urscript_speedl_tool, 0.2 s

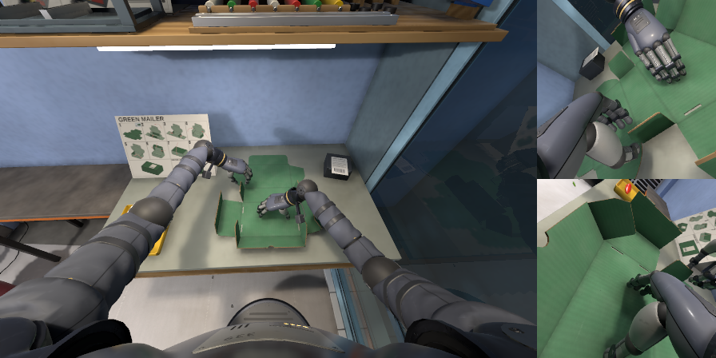R 24 690 372, -2 100 2, -99 -2 12, 96, tips 15 -12 122, 21 105 124, 4 111 124, -13 107 122, -28 103 103. L -124 629 514, 6 100 7, -100 6 -2, 32, tips 15 -23 124, 21 -70 125, 4 -71 125, -13 -71 121, -27 -73 109. Base. Head 0 50. Camera 705, 0 77 64, 100 0 0

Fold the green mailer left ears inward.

speedl(in_tool([0.000, 0.000, 0.000, 0.00, 0.00, 0.00]), a=5) # right
rq_move(18) # right
set_thumb([0.000, 0.000, 0.000]) # right
set_index([0.000, 0.000, 0.000]) # right
set_middle([0.000, -0.006, 0.000]) # right
set_ring([0.000, 0.000, 0.000]) # right
set_little([0.000, 0.000, 0.000]) # right
speedl(in_tool([-0.001, 0.000, 0.100, 0.00, 0.00, 0.00]), a=5) # left
rq_move(170) # left
set_thumb([0.000, 0.000, 0.000]) # left
set_index([0.000, 0.000, 0.000]) # left
set_middle([0.000, 0.000, 0.000]) # left
set_ring([0.000, 0.000, 0.000]) # left
set_little([0.000, 0.000, 0.000]) # left
set_base([0.000, 0.000, 0.00])
set_head([0.00, 0.00])
